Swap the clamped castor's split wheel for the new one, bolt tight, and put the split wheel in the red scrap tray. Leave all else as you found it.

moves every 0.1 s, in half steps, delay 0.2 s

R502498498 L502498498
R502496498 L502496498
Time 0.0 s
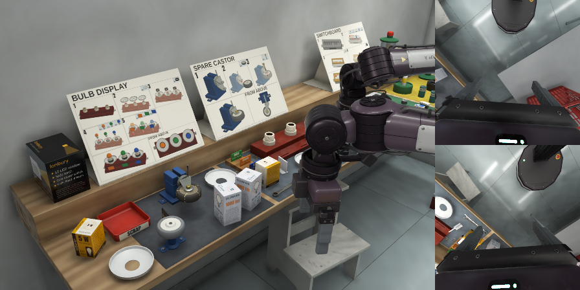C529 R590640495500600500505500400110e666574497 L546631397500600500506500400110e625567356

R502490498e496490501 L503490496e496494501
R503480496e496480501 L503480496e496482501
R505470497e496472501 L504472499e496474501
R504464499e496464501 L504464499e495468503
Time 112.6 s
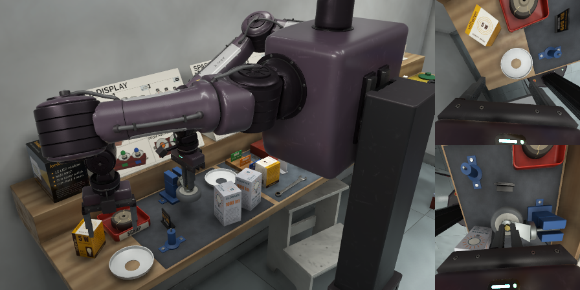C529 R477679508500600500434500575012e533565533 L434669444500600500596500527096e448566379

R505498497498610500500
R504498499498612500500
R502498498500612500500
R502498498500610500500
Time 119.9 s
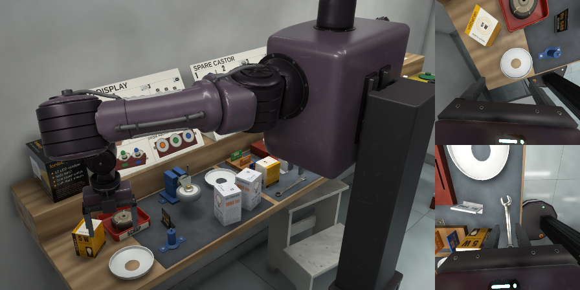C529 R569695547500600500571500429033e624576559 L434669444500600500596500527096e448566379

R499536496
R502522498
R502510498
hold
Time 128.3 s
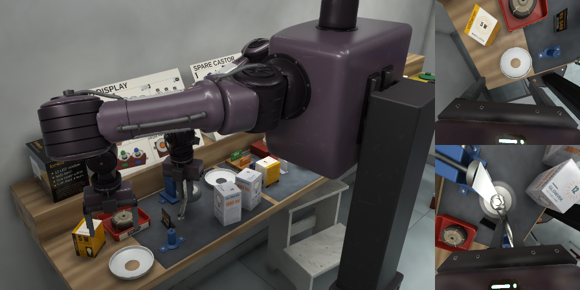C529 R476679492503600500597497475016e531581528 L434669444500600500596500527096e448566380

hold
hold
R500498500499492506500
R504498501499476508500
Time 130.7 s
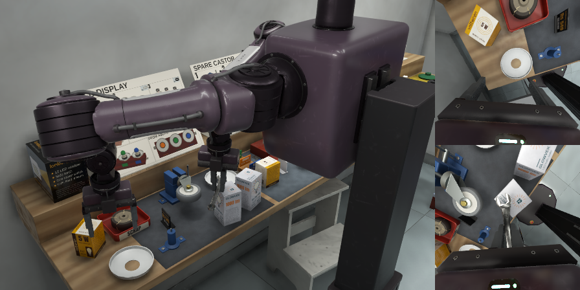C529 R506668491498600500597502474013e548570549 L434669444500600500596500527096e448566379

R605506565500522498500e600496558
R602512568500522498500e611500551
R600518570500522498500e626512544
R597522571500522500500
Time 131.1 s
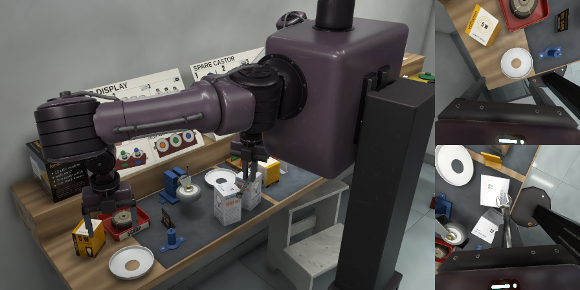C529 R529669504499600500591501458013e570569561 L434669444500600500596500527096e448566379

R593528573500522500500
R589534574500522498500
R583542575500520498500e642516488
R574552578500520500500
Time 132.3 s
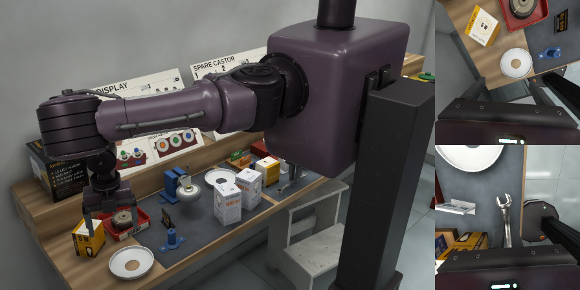C529 R568703547501600500570500429013e620580560 L434669444500600500596500527096e448566379

hold
hold
hold
hold
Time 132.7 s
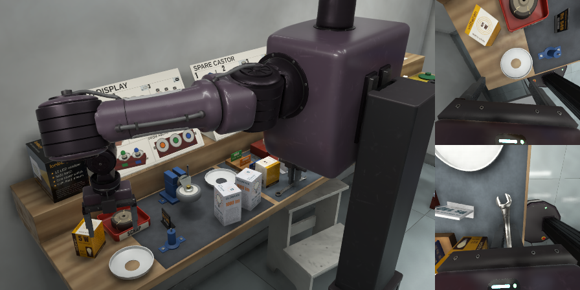C529 R569704547500600500570500429013e620581560 L434669444500600500596500527096e448566379

hold
R498498498
hold
hold
hold
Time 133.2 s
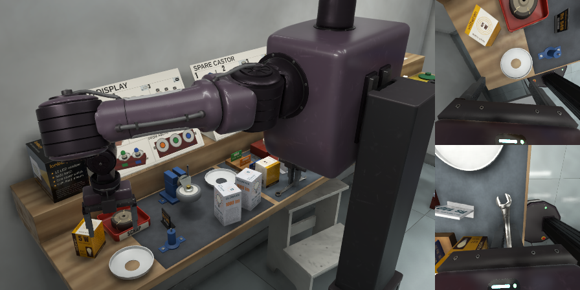C529 R568704547500600500570500429013e620581560 L434669444500600500596500527096e448566379

R500500498500500500517
hold
hold
hold
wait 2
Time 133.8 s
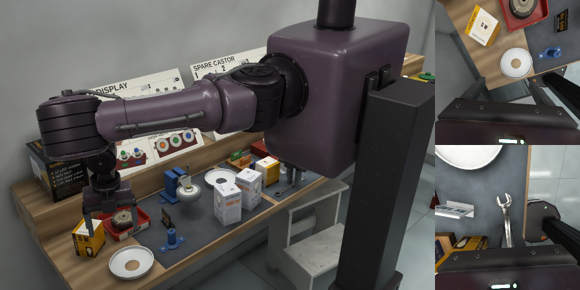C529 R568704547500600500570500429030e619581560 L434669444500600500596500527096e448566379

R502492500
R502482500
R506460503500500502517
R513434508
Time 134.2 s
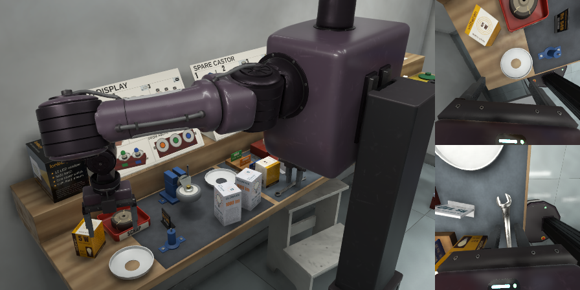C529 R568701547500600500570500429030e620580560 L434669444500600500596500527096e448566379

R519416518500500500526
R528406527
R531406532500500500508
R533410534
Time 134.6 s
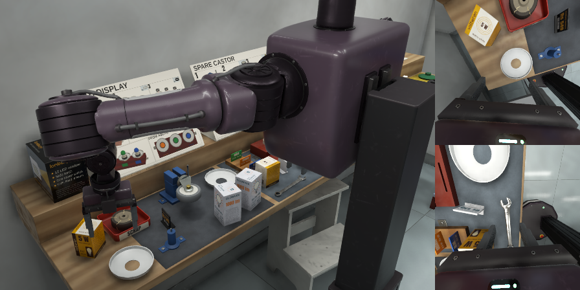C529 R572682552500600500570501429059e633573555 L434669444500600500596500527096e448566379

R529424529
R523444520
R514468513
R507486505
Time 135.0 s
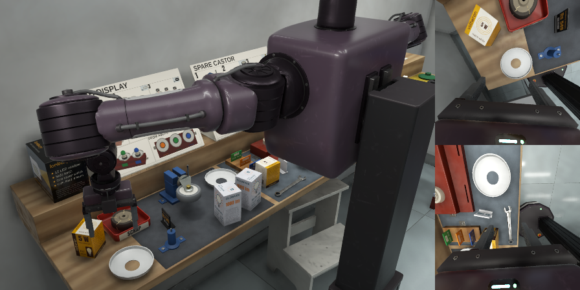C529 R578668557499600500570501429059e645569547 L434669444500600500596500527096e448566379

hold
hold
hold
hold
hold
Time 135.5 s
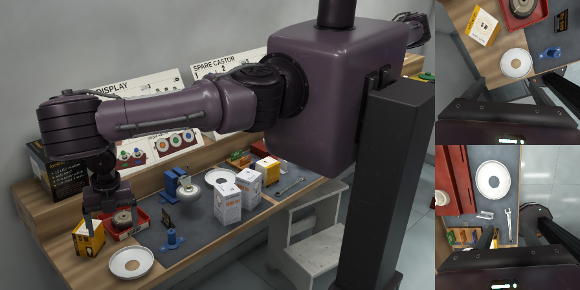C529 R578667558500600500570500429059e645568546 L434669444500600500596500527096e448566379

hold
R500500498
hold
hold
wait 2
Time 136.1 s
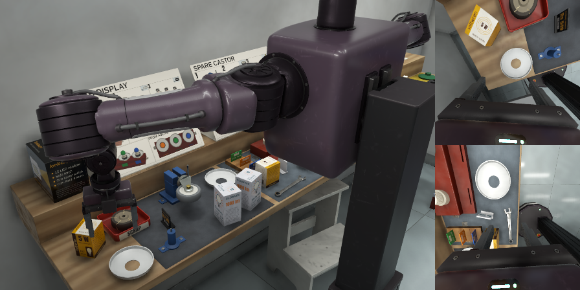C529 R578667558500600500570500429059e645568546 L434669444500600500596500527096e448566379

hold
hold
hold
hold
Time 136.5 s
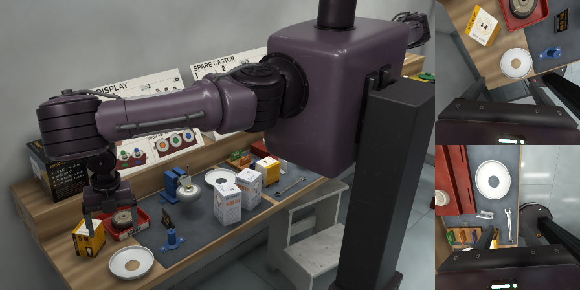C529 R578667558500600500570500429059e645568546 L434669444500600500596500527096e448566379

hold
hold
hold
hold
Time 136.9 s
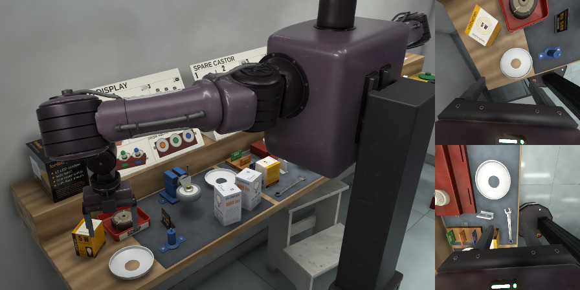C529 R578667558500600500570500429059e645568546 L434669444500600500596500527096e448566379

done
